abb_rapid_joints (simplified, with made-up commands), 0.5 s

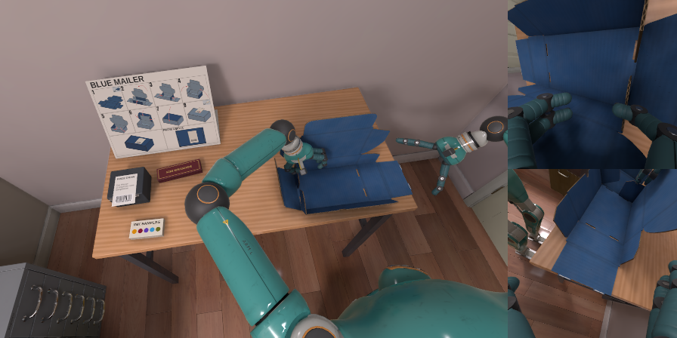R joints 63 78 -48 89 126 -67 -16, 507 -264 83, 2 68 -73, 87 34 35, 126, tips 0 -102 126, 12 102 129, -12 99 133. L joints 102 55 -85 83 115 -59 -49, 561 75 85, -1 -45 -89, 3 89 -45, 52, tips 0 35 131, 12 -35 134, -12 -34 134. Torso joints 433. Base. Camera 103 294 880, 52 -3 -85, -14 -99 -5
T_ROB_R: MoveAbsJ [63.1,78.4,-48.2,88.8,126.1,-66.9,-15.5], v10, fine, tool0;
T_ROB_R: g_MoveTo 126.1;
T_ROB_R: Set_thumb [0.0,-102.0,125.6];
T_ROB_R: Set_index [11.5,102.3,128.9];
T_ROB_R: Set_middle [-11.5,98.7,132.6];
T_ROB_L: MoveAbsJ [102.3,55.0,-85.4,83.5,115.5,-58.6,-49.5], v10, fine, tool0;
T_ROB_L: g_MoveTo 52.1;
T_ROB_L: Set_thumb [0.0,34.7,131.1];
T_ROB_L: Set_index [11.5,-34.8,133.9];
T_ROB_L: Set_middle [-11.5,-34.2,133.8];
Set_torso [433.1];
Set_base [0.0,0.0,0.0];

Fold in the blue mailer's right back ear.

T_ROB_R: MoveAbsJ [54.9,73.4,-45.7,86.3,136.8,-59.3,-10.6], v100, fine, tool0;
T_ROB_R: Set_thumb [0.0,-102.2,125.4];
T_ROB_R: Set_index [11.5,101.8,129.5];
T_ROB_R: Set_middle [-11.5,102.8,127.6];
T_ROB_L: MoveAbsJ [100.7,54.8,-84.9,82.2,116.2,-58.1,-51.8], v20, fine, tool0;
T_ROB_L: g_MoveTo 63.8;
T_ROB_L: Set_thumb [0.0,46.1,134.5];
T_ROB_L: Set_index [11.5,-35.0,134.0];
T_ROB_L: Set_middle [-11.5,-34.3,133.8];
Set_base [0.0,-0.1,0.0];
